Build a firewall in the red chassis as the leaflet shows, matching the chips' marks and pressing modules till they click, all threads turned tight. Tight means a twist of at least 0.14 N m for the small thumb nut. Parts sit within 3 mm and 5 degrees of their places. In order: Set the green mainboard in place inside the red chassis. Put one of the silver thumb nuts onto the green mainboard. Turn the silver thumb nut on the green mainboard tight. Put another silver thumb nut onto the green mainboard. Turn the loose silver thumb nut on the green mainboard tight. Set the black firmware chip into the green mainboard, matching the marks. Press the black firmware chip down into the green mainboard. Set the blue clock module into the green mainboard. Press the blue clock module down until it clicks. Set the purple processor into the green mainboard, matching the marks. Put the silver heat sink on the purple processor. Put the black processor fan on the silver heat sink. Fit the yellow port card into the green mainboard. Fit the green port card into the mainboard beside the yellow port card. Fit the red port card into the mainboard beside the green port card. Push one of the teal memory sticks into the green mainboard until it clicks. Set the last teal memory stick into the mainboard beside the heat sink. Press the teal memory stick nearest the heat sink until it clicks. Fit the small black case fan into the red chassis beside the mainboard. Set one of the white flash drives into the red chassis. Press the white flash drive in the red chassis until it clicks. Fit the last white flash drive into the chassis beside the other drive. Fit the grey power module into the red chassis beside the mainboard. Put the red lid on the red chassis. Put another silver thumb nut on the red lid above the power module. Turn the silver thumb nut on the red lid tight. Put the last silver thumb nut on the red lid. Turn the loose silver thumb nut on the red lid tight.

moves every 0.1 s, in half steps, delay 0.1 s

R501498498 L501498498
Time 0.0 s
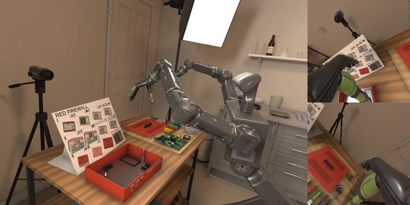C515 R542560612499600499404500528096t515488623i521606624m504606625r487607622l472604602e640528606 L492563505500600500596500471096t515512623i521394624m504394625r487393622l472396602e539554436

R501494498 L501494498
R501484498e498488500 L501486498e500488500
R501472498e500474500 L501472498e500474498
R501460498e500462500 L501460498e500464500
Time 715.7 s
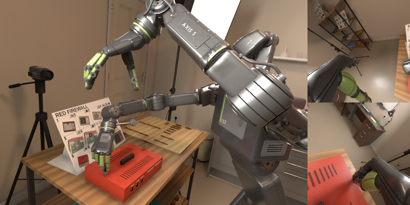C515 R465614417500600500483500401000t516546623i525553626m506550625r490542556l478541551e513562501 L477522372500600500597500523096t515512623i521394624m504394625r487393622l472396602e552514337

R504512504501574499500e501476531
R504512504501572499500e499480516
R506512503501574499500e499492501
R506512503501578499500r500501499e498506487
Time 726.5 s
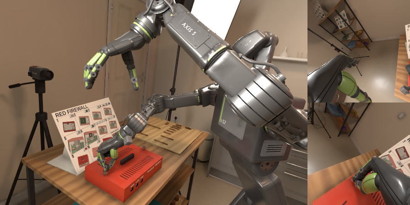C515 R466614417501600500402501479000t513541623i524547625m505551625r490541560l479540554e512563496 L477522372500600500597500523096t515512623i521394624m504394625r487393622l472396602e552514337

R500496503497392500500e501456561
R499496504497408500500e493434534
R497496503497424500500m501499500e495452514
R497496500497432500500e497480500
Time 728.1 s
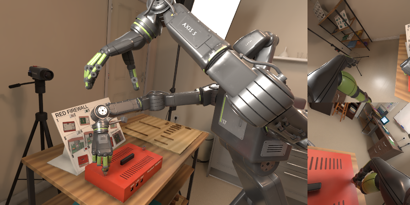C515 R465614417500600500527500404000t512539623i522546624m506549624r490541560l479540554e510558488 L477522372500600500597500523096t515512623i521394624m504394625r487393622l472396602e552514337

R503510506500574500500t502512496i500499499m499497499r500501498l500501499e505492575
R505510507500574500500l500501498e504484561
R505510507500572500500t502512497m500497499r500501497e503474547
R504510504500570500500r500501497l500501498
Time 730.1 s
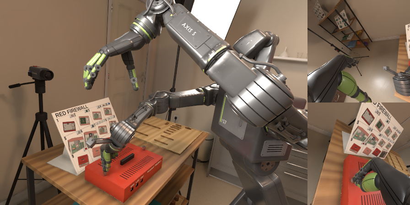C515 R466614416500600500447500585000t513542624i523546624m506550624r490543556l478541551e513554462 L477522372500600500597500523096t515512623i521394624m504394625r487393622l472396602e552514337

hold
R501502499
R501496499499492501500
R501494499499456501500
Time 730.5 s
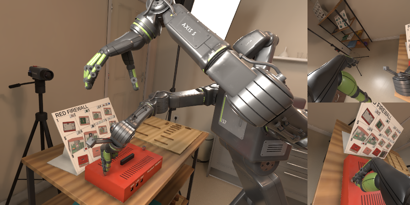C515 R466614416501600500445501584000t513543624i523547625m506551625r490543556l478541551e513554463 L477522371500600500597500523096t515512623i521394624m504394625r487393622l472396602e552514337

R501496501499416501500t503510497i499498499e479482582
R502496507499400501500t503509497l500500501
R503496508499396501500i499498499
R503496506497394500500t502508498i500499499m500496498r500500501e494480595
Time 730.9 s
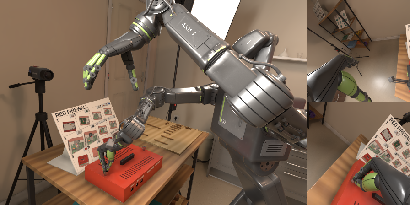C515 R466614416500600500405500530000t513543624i523547625m506551625r490543556l478541551e509550482 L477522371500600500597500523096t515512623i521394624m504394625r487393622l472396602e552514336

R503498503497394500500
R502498504497396500500t502507497l501500501
R500496503497398500500t502502500i500503501m500498500r500499502l501499502e509486568
R500496503497412500500r500499504l501499504e506478541
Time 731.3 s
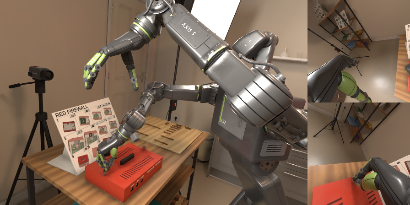C515 R466614417501600500411501454000t513542624i523547625m507551625r490542558l479541552e510546500 L477522372500600500597500523096t515512623i521394624m504394625r487393622l472396602e552514337

R499498501499428501500t502502499r500499505l500499504
R499498501499436501500i501502500m499499499r500499504l500499504
R499500501499438499500t501502499r500499503
R499498501499438499500t501504499i501501500
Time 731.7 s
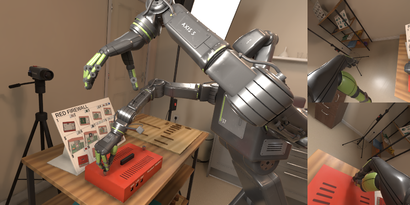C515 R465614417501600500445501417000t514541624i523548625m506551625r490541563l478540557e511545504 L477522372500600500597500523096t515512623i521394624m504394625r487393622l472396602e552514336

R499496501499438501500m500498499r499500500
R500496500499434501500m500498499r500500499l501500499e501556479
R500496500499428501500t502503499m500498499e500570459
R501498499500422500500e501566433
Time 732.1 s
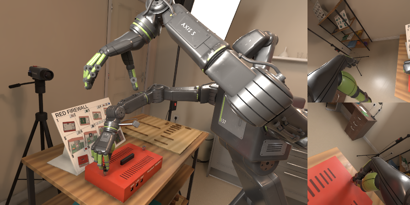C515 R465614417500600500491500400000t513542624i524547625m506551625r490540563l479539557e511556500 L477522372500600500597500523096t515512623i521394624m504394625r487393622l472396602e552514337

R501498499500424500500t501503499l500500501
R503502500500432500500r500500501l500500501
R500498500500438503500
R503500500501448501500r500501500
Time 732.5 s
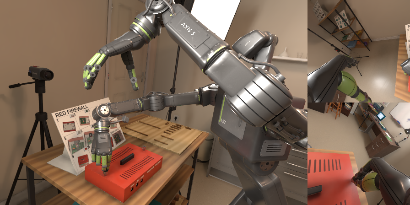C515 R464614417500600499542499409000t513542624i523547625m506551625r490540563l479539557e511559482 L477522372500600500597500523096t515512623i521394624m504394625r487393622l472396602e552514337

R504506501501470501500r500500499l500500499
R503512503501498501500
R502512504501528501500t502504499
R503512506501550501500t502508498i500501500m500498500
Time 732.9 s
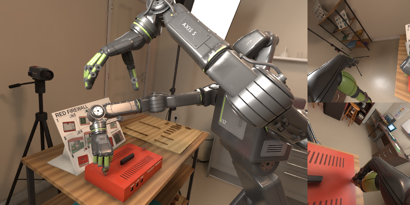C515 R465614417500600499546499411000t513541624i523546624m506550624r490541562l479539557e511559479 L477522371500600500597500523096t515512623i521394624m504394625r487393622l472396602e552514337

R503510506500558500500t502511497i500500499m500497499r500501498l500501498
R503510506501562499500r500500497l501501498
R504510504501570499500t502508498r500501497e507500572
R506510505500578500500i500501500m500498500l500500499
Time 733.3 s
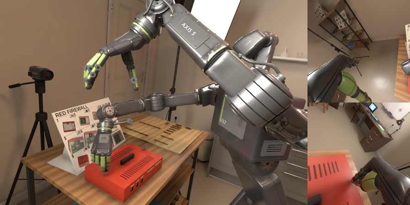C515 R465614417500600500502500400000t513542624i523546624m506550624r490541560l479540555e512561496 L477522372500600500597500523096t515512623i521394624m504394625r487393622l472396602e552514337

R506510505500578500500t502507498r500501500
R506510505500574500500r500500501l500500501
R506510503499570499500t502506498i500501500r500500502e498474517
R507510504499568499500
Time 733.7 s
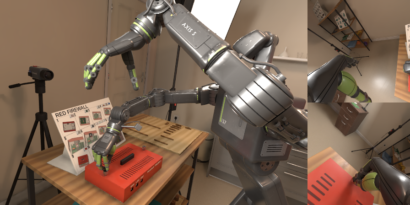C515 R465614417500600500449499414000t513541625i523546624m506550624r490541561l479540555e512556505 L477522372500600500597500523096t515512623i521394624m504394625r487393622l472396602e552514337

R509512502501572499500t502507498
R507510501501578499500t502508498
R508510500499580499500
R508510500499592499500
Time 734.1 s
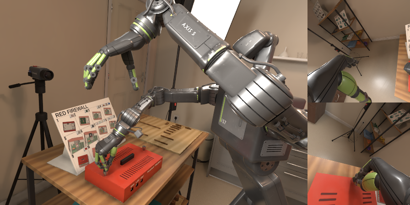C515 R465614417500600500411500454000t513541625i523547624m506550624r490541561l479540555e511556501 L477522372500600500597500523096t515512623i521394624m504394625r487393622l472396602e552514337

R507510498499608499500t502506498e492518422
R506510497500616500500i500501500e496518401
R507510495500618500500t503513495i499496498m500495498r500500499e502520388
R505510494500618500500r499500497l500500498e512520381
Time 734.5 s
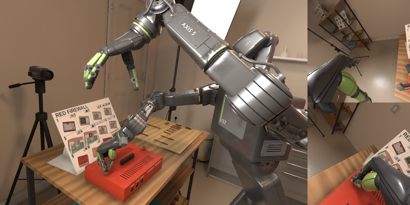C515 R465615417500600500406500535000t513541625i523546624m506549624r490541561l479540555e511559482 L477522372500600500597500523096t515512623i521394624m504394625r487393622l472396602e552514337

R503510494499616501500e522516379
R504508496499600501500l500501498e525508393
R503510497500580500500t502507498i500503501m500499500e524492406
R501510499500570500500r500500501l501500501e526480410
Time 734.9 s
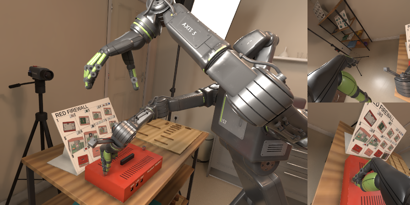C515 R465615416501600500454501589000t513541624i523545624m506549624r490541558l478541553e515560460 L477522372500600500597500523096t515512623i521394624m504394625r487393622l472396602e552514337

R501506499500558503500r500500502l501499502e529480421
R501498499500532503500t502508498i500501500
R501494501499498501500t503509497m499497499
R500494503497462503500r500500499l500500499
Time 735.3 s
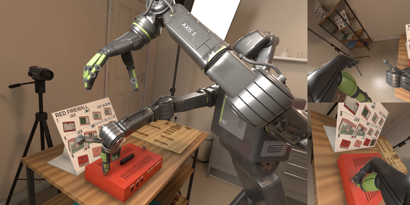C515 R466614415501600500476500597000t513542624i523547624m507551625r490541560l479540555e518556451 L477522371500600500597500523096t515512623i521394624m504394625r487393622l472396602e552514337

R502496507499440501500t502508498r500500499l500500499
R505496507499428501500t502508498
R504496504499410501500e473488589
R503498503500394500500t502507498m500497499
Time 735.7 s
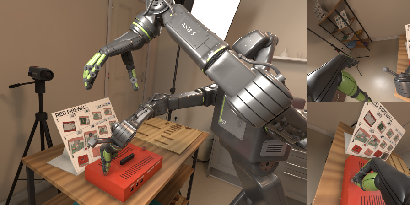C515 R465614416500600500429500570000t513542625i523547624m506550625r490541560l478540554e511556470 L477522372500600500597500523096t515512623i521394624m504394625r487393622l472396602e552514337

R504498504500386500500t502506498i500501500r500500501l501500501
R503498506499384499500
R502498504499384499500t502502499i501503500m500499499r500500502l501500502
R500498503497386500500t502503499r500500503
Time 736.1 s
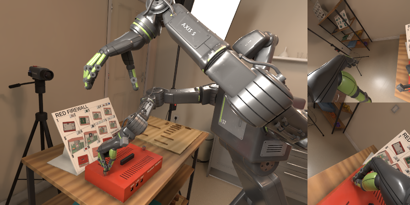C515 R466614417501600501400501492000t513541625i523547624m506550625r490541561l479540555e510553493 L477522372500600500597500523096t515512623i521394624m504394625r487393622l472396602e552514337

R500496503497400500500m500499500l500499502e509488568
R500496503497416500500m500499500
R499496501497422500500
R497496500497428500500t501503499
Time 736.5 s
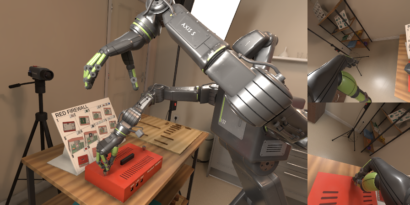C515 R466614417500600501428501430000t513541625i523547625m506551625r490541563l478539557e511551504 L477522372500600500597500523096t515512623i521394624m504394625r487393622l472396602e552514337

R496496502497432500500
R497496500499434499500i501503501
R497498500500432500500
R499498499499428501500e498542460
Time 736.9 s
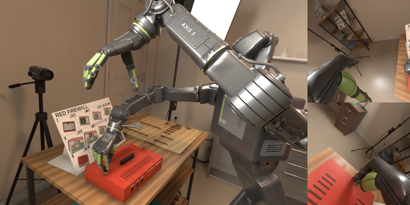C515 R465614417501600500471500404000t513541624i523548625m506551625r490541563l478539557e511554503 L477522372500600500597500523096t515512623i521394624m504394625r487393622l472396602e552514337

R500498500499426501500i501502500e499550445
R503498500500428500500
R503500500500432500500
R501498499501438501500
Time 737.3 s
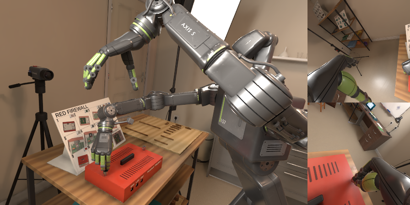C515 R465614417501600499523499403000t513541624i524547625m506551625r490541563l478539557e511561490 L477522372500600500597500523096t515512623i521394624m504394625r487393622l472396602e552514337

R500498500501440501500i501503501
R503496500500454500500r500499501
R506496500500478500500l501500501
hold
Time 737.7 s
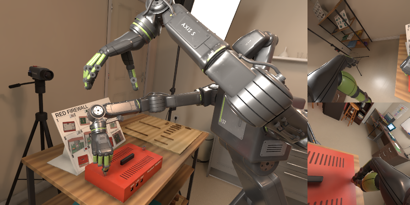C515 R465614417501600499553499415000t514541624i524548625m506551625r490540564l479539557e511558475 L477522371500600500597500523096t515512623i521394624m504394625r487393622l472396602e552514337

R502498504i500502500
hold
hold
hold
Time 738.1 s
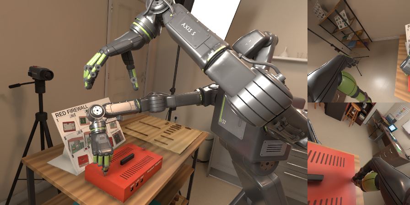C515 R464614417501600500553499415000t513541624i523548625m506551625r490540564l479539558e511558475 L477522372500600500597500523096t515512623i521394624m504394625r487393622l472396602e552514336

Rl500500499
Rm500498499r500501499
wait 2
R504506501
R504512501500502500500
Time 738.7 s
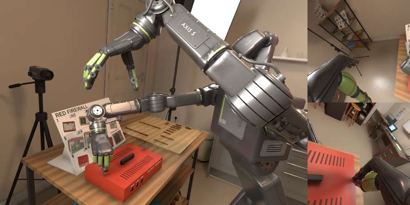C515 R464614417501600500553499415000t513541624i523548625m506550625r490541563l479539557e511558475 L477522372500600500597500523096t515512623i521394624m504394625r487393622l472396602e552514336

R504512504501524501500
R503512506501546501500t501507498i500501500m500498500
R503512506500556500500t502510497i500501500m500497499r500500498l500501499
R503510506499560499500r500500497l500501498
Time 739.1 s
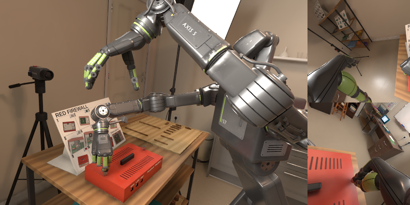C515 R465614417500600500528500404000t513540625i523546624m506549624r490541563l479539557e511561488 L477522372500600500597500523096t515512623i521394624m504394625r487393622l472396602e552514337

R505510507499568499500i500501500m500498499e506502576
R506510505501576499500r500501498l500501498e507492569
R506510505501578499500t503510497r500501498
R507510504500576500500t503511497i500500499m500497499l500501498
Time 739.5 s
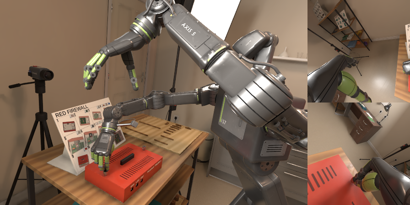C515 R465615417500600500475500403000t513541624i523546624m506550624r490542560l478541554e512560502 L477522372500600500597500523096t515512623i521394624m504394625r487393622l472396602e552514337

R507510504500574500500r500501498e505496524
R507510501500574497500t503510497
R507510501500578497500t502508498i500501500m500497500
R508510500501582499500r500499501l501499501
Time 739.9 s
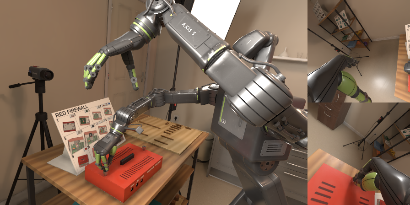C515 R465615417500600499427500431000t513541625i523546624m506550624r490542558l478541553e513559505 L477522372500600500597500523096t515512623i521394624m504394625r487393622l472396602e552514337

R508510500501586499500t502507498r500499502
R507512498501598499500t502506498i500502500m500499500r500499503l501499502
R506512497500610500500l500499502e494520415
R506510497500616500500t502507498r500499502e497518397
